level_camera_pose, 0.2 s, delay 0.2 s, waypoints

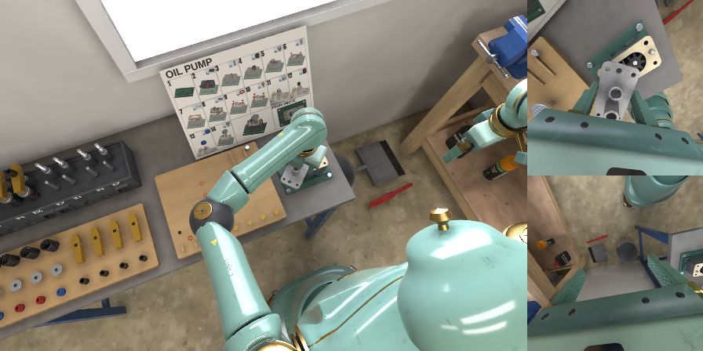R 502 718 336, 0 100 0, -93 0 -38, 110. L 97 844 348, 0 100 -1, 90 0 -44, 58. Base. Camera 953, 0 94 35, 100 0 0
R625679334500600500407500462110 L524711337500600499590500456058 B500500500

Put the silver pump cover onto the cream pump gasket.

L533712343500600500547500412049
